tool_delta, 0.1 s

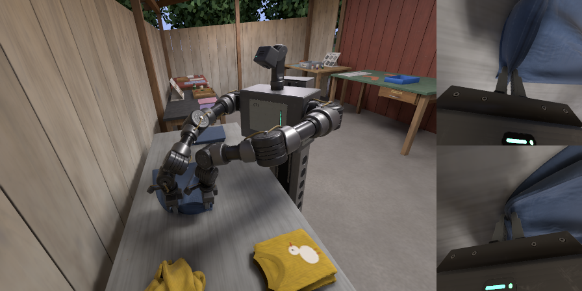R -254 664 700, -3 99 12, -19 -12 97, 11. L -112 660 713, -12 98 18, -17 -19 97, 8. Base. Camera 680, -4 45 89, 100 9 0

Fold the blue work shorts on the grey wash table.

R501502504499500500495 L500500501500500500497 B500500500
